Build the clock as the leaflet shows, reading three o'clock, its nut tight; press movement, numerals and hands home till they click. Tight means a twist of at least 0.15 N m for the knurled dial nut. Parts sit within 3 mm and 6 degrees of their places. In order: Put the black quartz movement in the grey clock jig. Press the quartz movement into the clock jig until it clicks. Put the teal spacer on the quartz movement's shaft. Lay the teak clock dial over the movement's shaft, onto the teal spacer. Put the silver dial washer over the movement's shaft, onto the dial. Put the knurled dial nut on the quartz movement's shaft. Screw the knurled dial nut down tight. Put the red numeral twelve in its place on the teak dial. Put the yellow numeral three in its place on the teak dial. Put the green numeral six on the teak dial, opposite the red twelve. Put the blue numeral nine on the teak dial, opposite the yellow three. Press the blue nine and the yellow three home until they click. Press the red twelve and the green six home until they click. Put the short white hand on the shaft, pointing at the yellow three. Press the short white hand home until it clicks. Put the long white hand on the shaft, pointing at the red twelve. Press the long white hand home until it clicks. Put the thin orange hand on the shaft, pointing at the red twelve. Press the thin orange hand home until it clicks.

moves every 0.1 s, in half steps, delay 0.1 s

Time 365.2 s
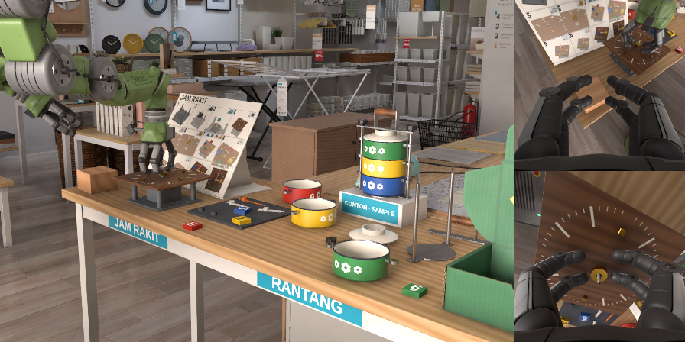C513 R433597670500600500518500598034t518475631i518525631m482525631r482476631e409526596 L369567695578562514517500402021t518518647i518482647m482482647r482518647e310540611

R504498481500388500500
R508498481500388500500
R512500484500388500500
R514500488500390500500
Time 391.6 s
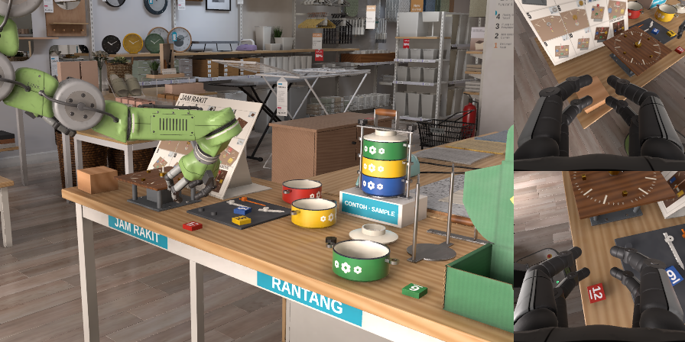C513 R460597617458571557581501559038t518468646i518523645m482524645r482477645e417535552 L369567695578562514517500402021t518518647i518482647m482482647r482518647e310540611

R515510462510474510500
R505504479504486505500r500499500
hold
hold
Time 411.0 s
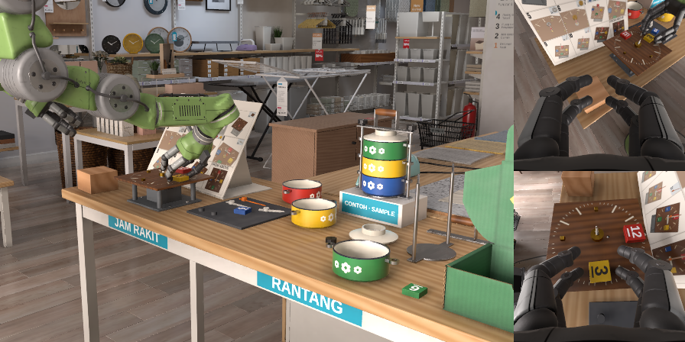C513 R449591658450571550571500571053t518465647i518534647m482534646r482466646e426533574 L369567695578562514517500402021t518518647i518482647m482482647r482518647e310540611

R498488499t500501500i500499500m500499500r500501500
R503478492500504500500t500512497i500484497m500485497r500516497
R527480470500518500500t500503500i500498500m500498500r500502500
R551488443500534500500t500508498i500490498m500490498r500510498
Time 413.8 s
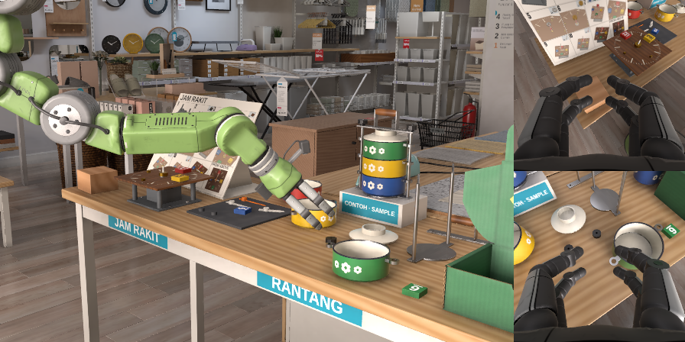C513 R535591553569571515520501402045t518470647i518530646m482530646r482470646e415540541 L369567695578562514517500402021t518518647i518482647m482482647r482518647e310540611

R541502406497552500500
R541502406497552500500
R541502406500552500500
R539502405500552500500
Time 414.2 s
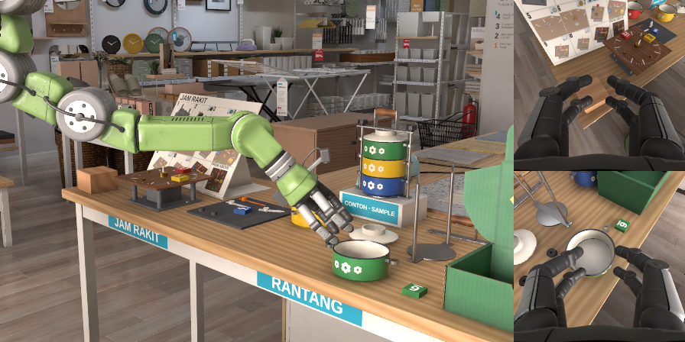C513 R544592531570571488482501402045t518470647i518530646m482530646r482470646e423538540 L369567695578562514517500402021t518518647i518482647m482482647r482518647e310540611

R539500405497552500500
R540500408497550500500
R538506414500548500500
R529514425500542500500
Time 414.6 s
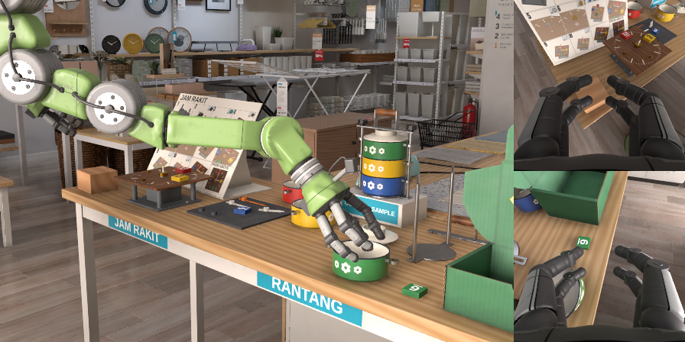C513 R553593510560571463447501415045t518470647i518530646m482530646r482470646e438534538 L369567695578562514517500402021t518518647i518482647m482482647r482518647e310540611

R517524456497526500500
R505530486
R497520500500502500500
hold
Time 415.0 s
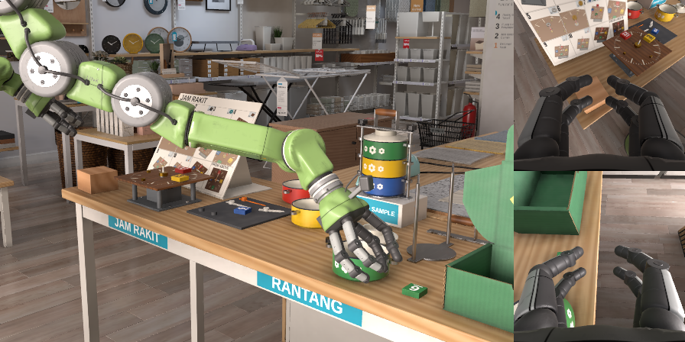C513 R557599502553571454434500425045t518470647i518530646m482530646r482470646e449530536 L370567695577562514517500402021t518518647i518482647m482482647r482518647e310540611

hold
hold
hold
hold
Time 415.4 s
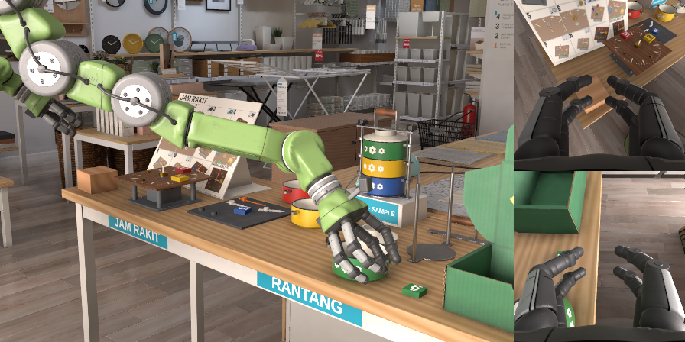C513 R556599502553571454434500425045t518470647i518530646m482530646r482470646e450530536 L369567695578562514517500402021t518518647i518482647m482482647r482518647e310540611

hold
R497496500
hold
R497496500
hold
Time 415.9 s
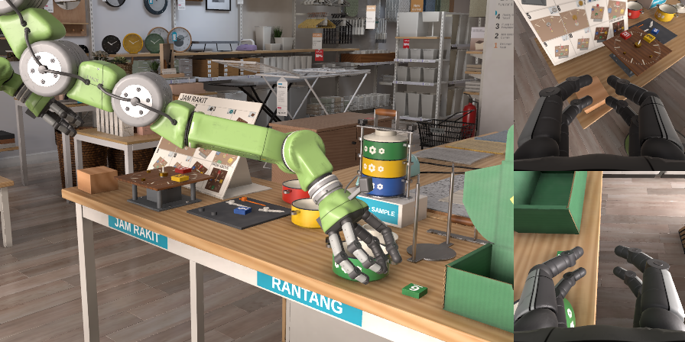C513 R556599502553571454434500425045t518470647i518530646m482530646r482470646e450530536 L369567695577562514517500402021t518518647i518482647m482482647r482518647e310540611

hold
B504498500
B514492499
B527485499
B537479498
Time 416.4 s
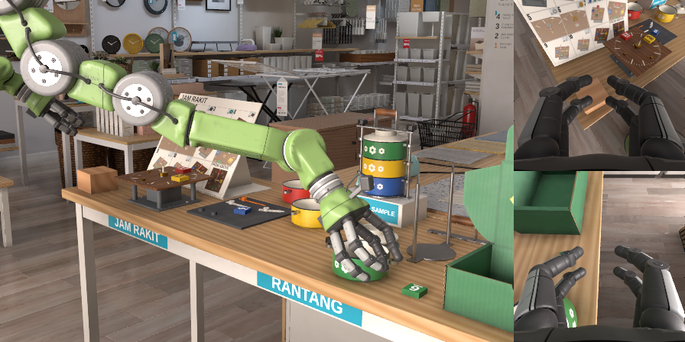C513 R558598502554571454434501425045t518470647i518530646m482530646r482470646e452530537 L371567696578561514517500402021t518518647i518482647m482482647r482518647e312540612

B540477498
B536479498
B525486499
B511494499
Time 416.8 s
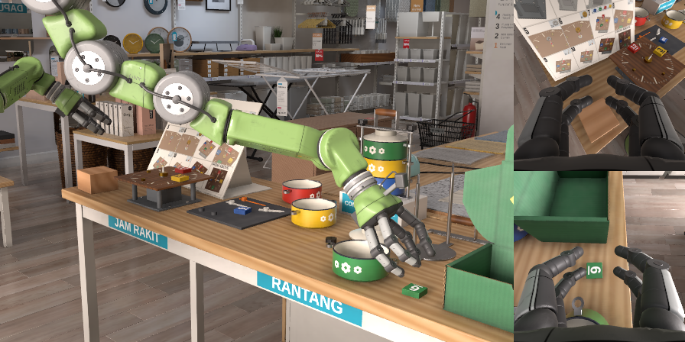C513 R576600511553571453434500425045t518470647i518530646m482530646r482470646e468530545 L390568706577562513517500401021t518518647i518482647m482482647r482518647e329540621

hold
hold
hold
hold
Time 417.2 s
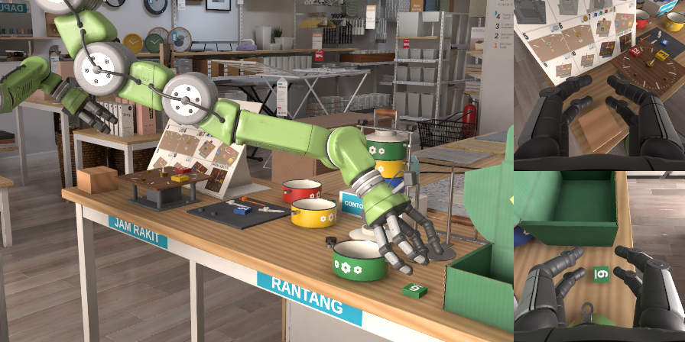C513 R577598511553571453434501425045t518470647i518530646m482530646r482470646e470531547 L391567706578561513517500401021t518518647i518482647m482482647r482518647e331540622

hold
hold
hold
hold
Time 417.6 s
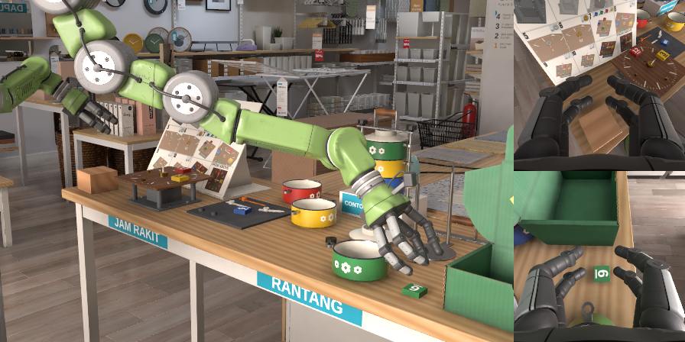C513 R578600512553571453434500425045t518470647i518530646m482530646r482470646e471530547 L393568707577562513517500401021t518518647i518482647m482482647r482518647e332540623

hold
R492506497502500501500
R495520496503498502500
R496530495502498504500
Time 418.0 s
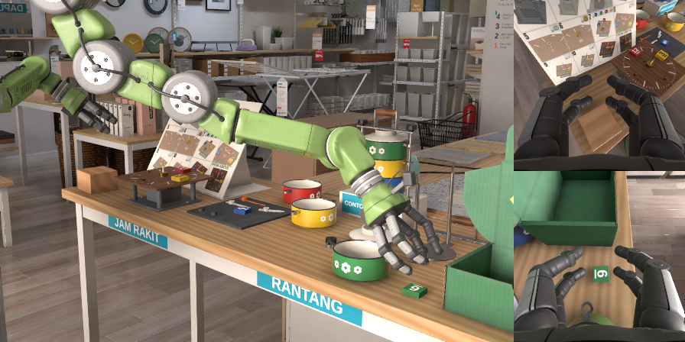C513 R577599511553571454434500425045t518470647i518530646m482530646r482470646e471530547 L392567706578562513517500401021t518518647i518482647m482482647r482518647e332540623

R495534494502498504500
R494530495
R494524498
R496516499 L496498499
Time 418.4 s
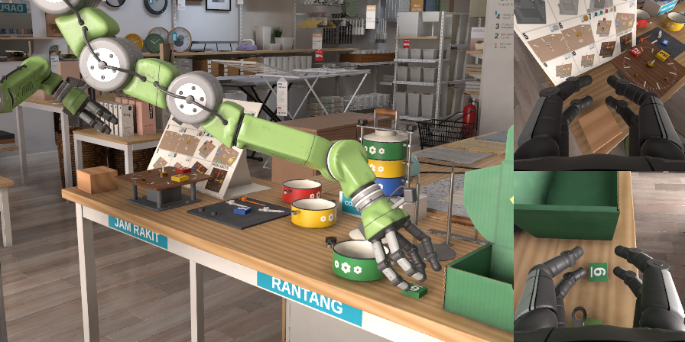C513 R576607510551573455435500424045t518470647i518530646m482530646r482470646e473530545 L392567706578562513517500401021t518518647i518482647m482482647r482518647e332540623

R497510500
hold
hold
hold
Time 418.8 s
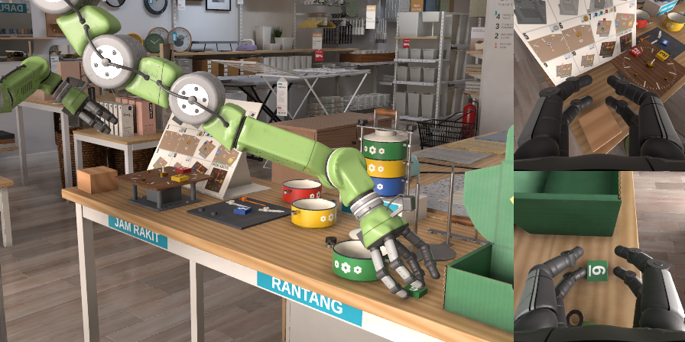C513 R576610510552573455435500424045t518470647i518530646m482530646r482470646e475531545 L392567706578562513517500401021t518518647i518482647m482482647r482518647e332540623

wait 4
R498496499
hold
hold
hold
Rt500505500i500495500m500495500r500505500
Ri500490500r500510500
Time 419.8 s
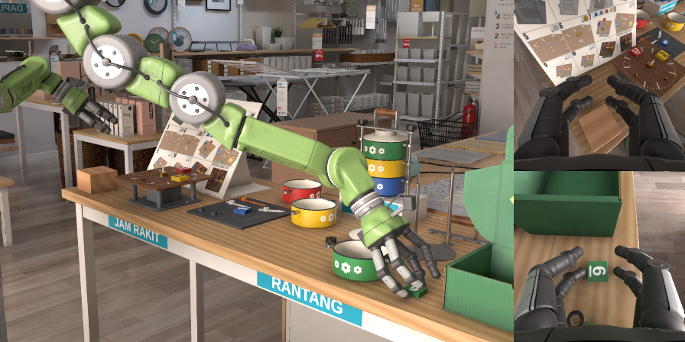C513 R577610510552573455435500424045t518470647i518530646m482530646r482470646e475530545 L392567706578562513517500401021t518518647i518482647m482482647r482518647e332540623

Rt500505500i500495500m500495500r500504500
Rt500505500i500495500m500495500r500504500
Rt500505500i500497500m500495500r500503500
Rt500503499i500495499m500495499r500505499
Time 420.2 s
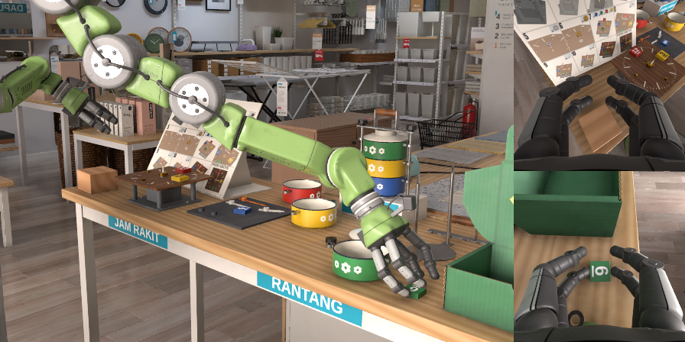C513 R576610510552573455435500424031t518476647i518523646m482525647r482476646e475530545 L392567706578562513517500401021t518518647i518482647m482482647r482518647e332540623

Rt500513495i500480492m500479492r500522492
Rt500523490i500467483m500465483r500536483
Rt500521490i500470484m500464482r500537481
Rt500489505i500516507m500498501r500501501
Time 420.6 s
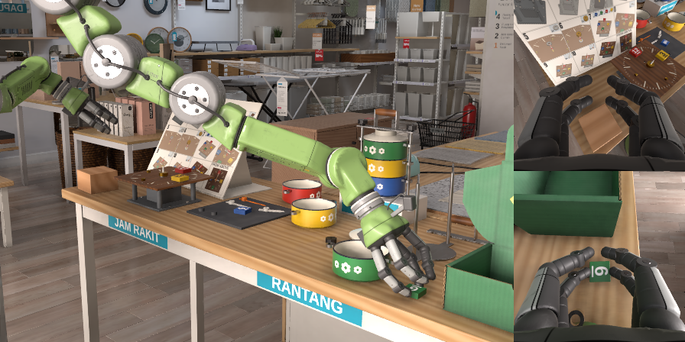C513 R577610510552573455435500424000t518491642i518504639m482522646r482478646e475530545 L392567706578562513517500401021t518518647i518482647m482482647r482518647e332540623

R496492499
R496480499m500497500
R493458503m500495499r500503499
R483432510r500504499e458512507
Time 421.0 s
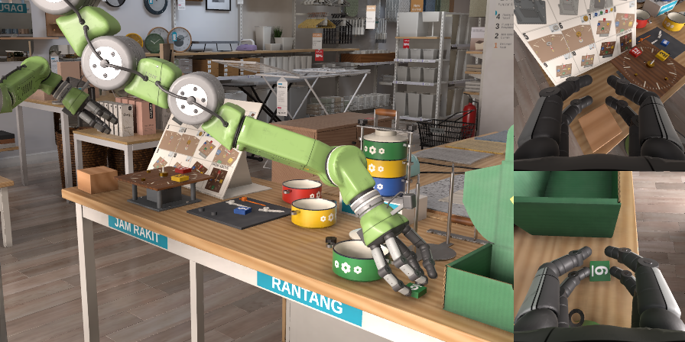C513 R576608510552573455435500424021t518481646i518517646m482524647r482477648e473531545 L392567706578562513517500401021t518518647i518482647m482482647r482518647e332540623

R472422519500496500500m500494499r500505499
R463426530500490500500
R448450549500476500500m500493499r500506499
R430476570500456500500r500507498
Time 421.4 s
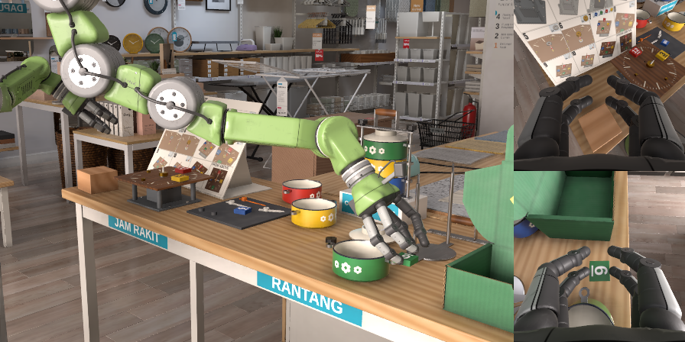C513 R571593515553573458437500422024t518480647i518520646m482523647r482476648e462534547 L392567706578562513517500401021t518518647i518482647m482482647r482518647e332539623

R416496585500442500500m500493498
R412500594500436500500m500492498r500508498
R412502594500436500500r500508498
R412502594500436500500r500509498
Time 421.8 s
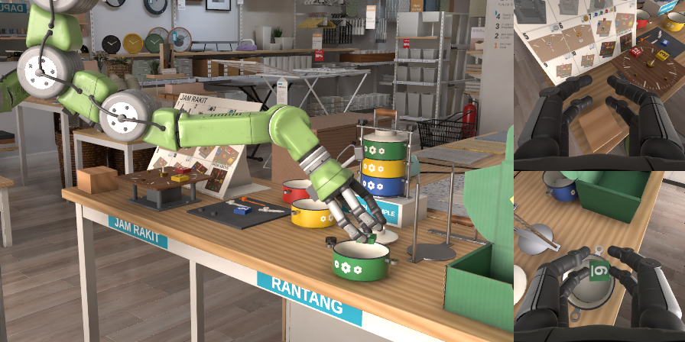C513 R555590533565573481472500404024t518480647i518520646m482523648r482477647e437540550 L392567706578562513517500401021t518518647i518482647m482482647r482518647e332539623

R418502589500434500500m500491497r500509497
R427500581502430501500r500510497
R434496571502426501500
R440492565503424500500m500490497r500511497
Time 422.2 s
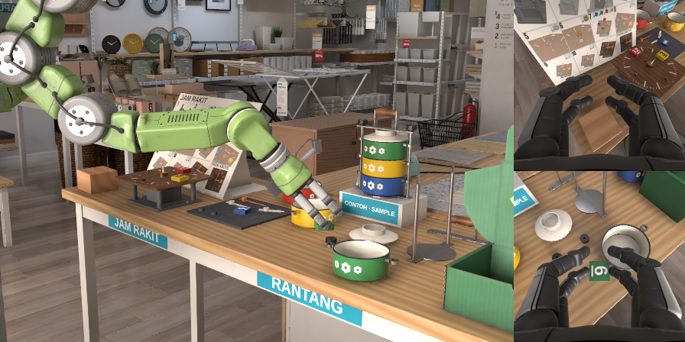C513 R538590553566573513520499402024t518480647i518520646m482522647r482477647e419542551 L392567707578562513517500401021t518518647i518482647m482482647r482518647e332539623

R442492564503424500500
R440492563502422501500
R440490563502422501500m500489496r500512496
R442490564502424501500
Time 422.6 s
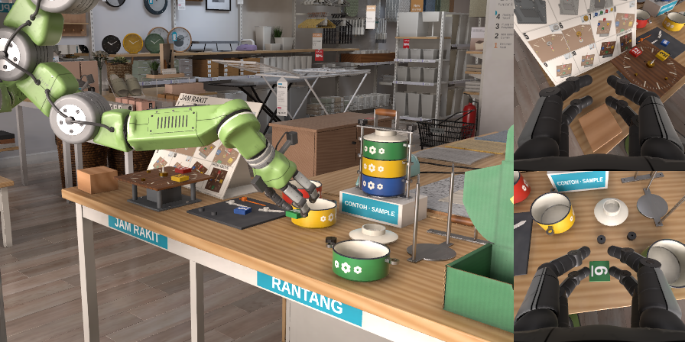C513 R524588568549573547569499428024t518480647i518520646m482522647r482477647e417541551 L392567706578562513517500401021t518518647i518482647m482482647r482518647e332539623

R442490564502424501500r500513496
R442490564502422501500m500488496r500513496
R443490565502424501500
R443492565502424501500r500514496
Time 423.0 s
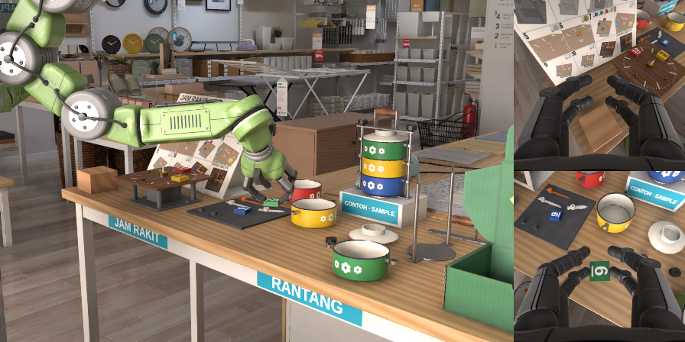C513 R511586583517573566597499476024t518480647i518520646m482522647r482477647e424539550 L392567707578562513517500401021t518518647i518482647m482482647r482518647e332539623

R440490573500426500500m500487496r500514495
R432490587499434502500
R426490599500438503500r500515495
R427492605502440501500m500486496
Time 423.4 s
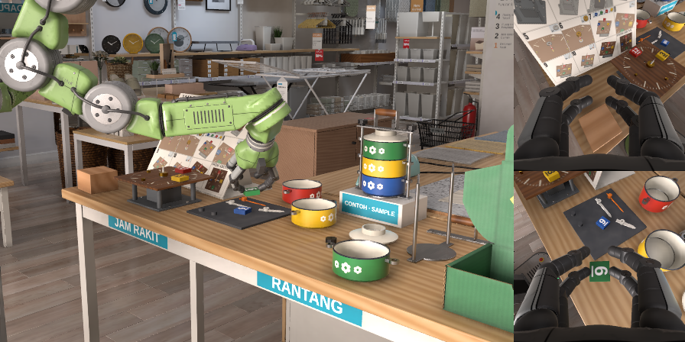C513 R497584600481574565596499529024t518480647i518520646m482522647r482478647e432536553 L392567706578562513517500401021t518518647i518482647m482482647r482518647e332539623

R426494607502442501500
R424494605500442503500m500502501r500497501
R420496597500446503500m500509503r500490504
R414498591502454501500m500510503r500489504
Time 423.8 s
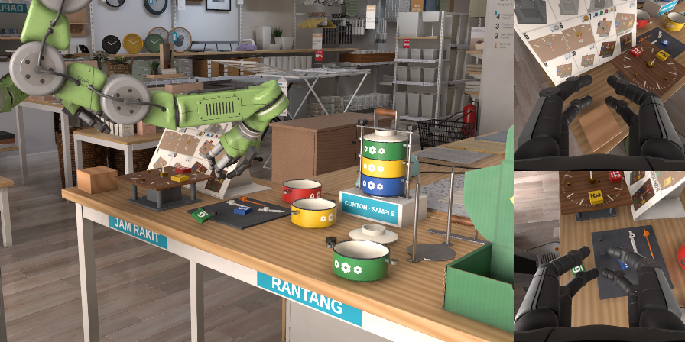C513 R480583622455573551574500567024t518480647i518520646m482510643r482490643e437533561 L392567707578562513517500401021t518518647i518482647m482482647r482518647e332539623

R406500583500470500500
R397502574500492500500
R389504565502506501500e441526492
R383506559502510501500e438526483
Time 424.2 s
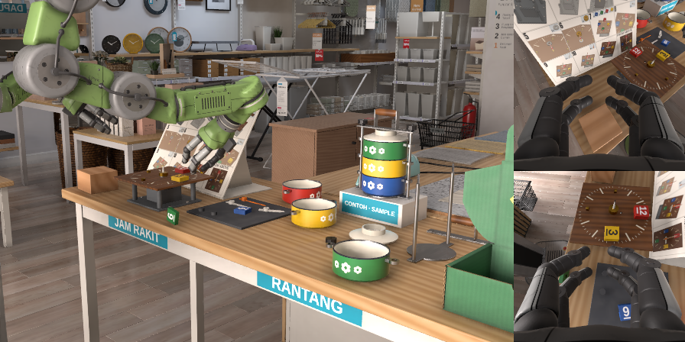C513 R460583640445574539558500582024t518480647i518520646m482520646r482480647e434532568 L392568707578562513517500401021t518518647i518482647m482482647r482518647e332539623

R381508555502512501500e444524479 Le500502503
R383508553502512501500
R392510548500512503500
R409512540500510503500
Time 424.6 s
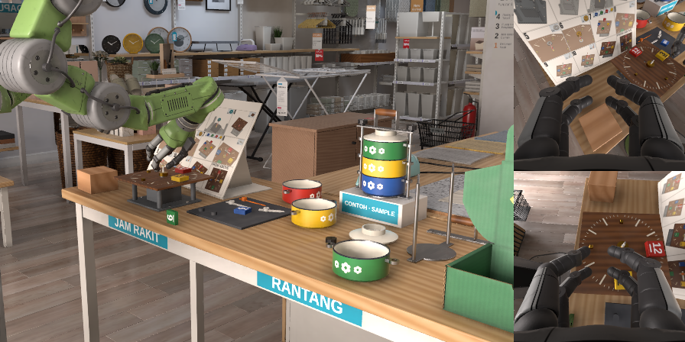C513 R435584653448574544564499577024t518480647i518520646m482520646r482480647e421537564 L392567706578562513517500401021t518518647i518482647m482482647r482518647e332540623

R439514523502506501500
R481514499
R505510489
R507506490
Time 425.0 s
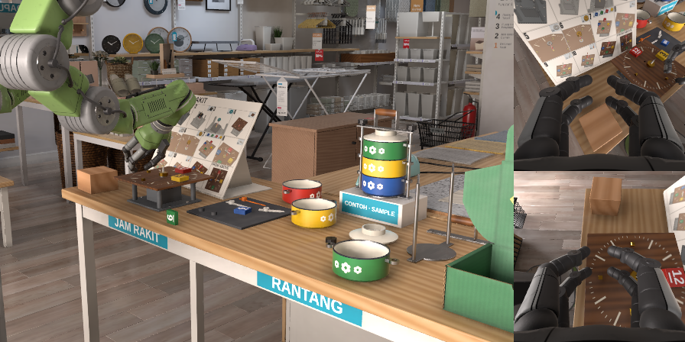C513 R422586658450573546567499574024t518480647i518520646m482520646r482480647e417539561 L392567707578562513517500401021t518518647i518482647m482482647r482518647e332540623

hold
hold
hold
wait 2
R501500498
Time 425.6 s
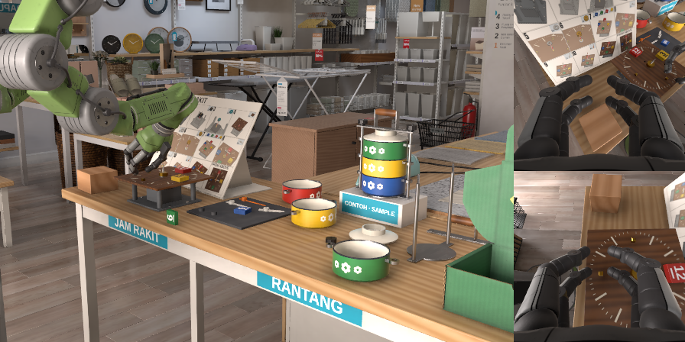C513 R423587657450573546567499574024t518480647i518520646m482520646r482480647e417539561 L392567707578562513517500401021t518518647i518482647m482482647r482518647e332540623

hold
R501500498
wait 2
R522494496502498501500t500497500i500503500m500503500r500497500
R547488492504494505500t500492500i500509500m500509500r500492500
R572486485507488510500t500488500i500513500m500512500r500488500
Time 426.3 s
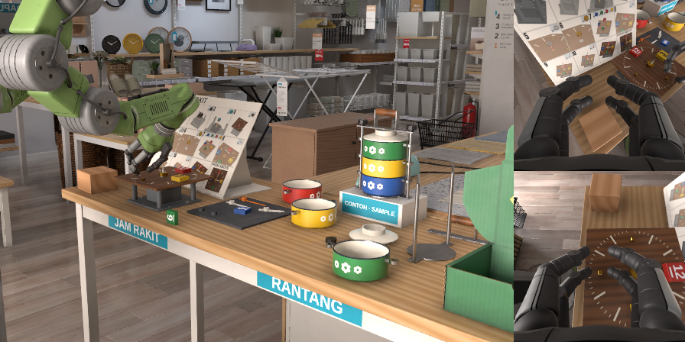C513 R425587657449573546567499574026t518479647i518521646m482521646r482479647e418539562 L392567707578562513517500401021t518518647i518482647m482482647r482518647e332540623

R583488474509486511500i500510500m500510500
R572498451507488510500
R551508426505490506500
R532516407505490506500
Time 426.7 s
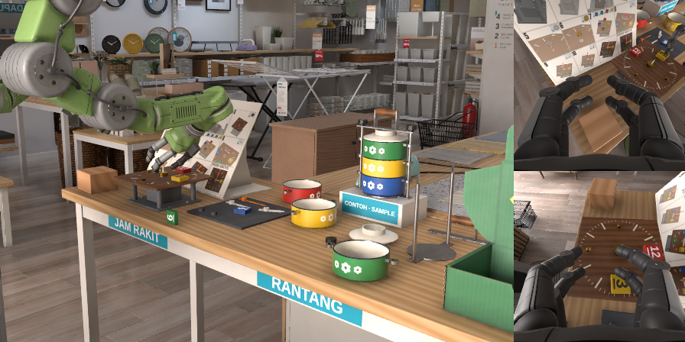C513 R441585651440566545560500580049t518468647i518532646m482532646r482468647e426537566 L392568707578562513517500401021t518518647i518482647m482482647r482518647e332540623

R522522398504490505500
R519528398503492507500
R520536408503492507500
R515554435503492507500
